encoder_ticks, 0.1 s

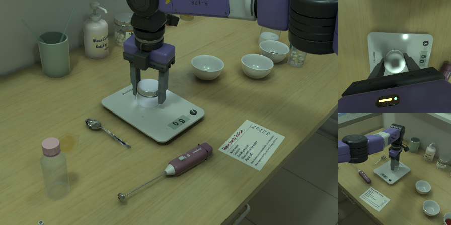R joints -18 89 -104 43 -85 80 -89, 881 414 799, 7 -4 -100, -50 -87 0, 59. Torso joints 307. Camera 98 449 1335, 79 -9 -60, -6 -100 7
1843,3065,863,2535,1082,2957,1031,59,307

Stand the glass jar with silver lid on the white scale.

1840,3060,862,2527,1080,2954,1028,49,307
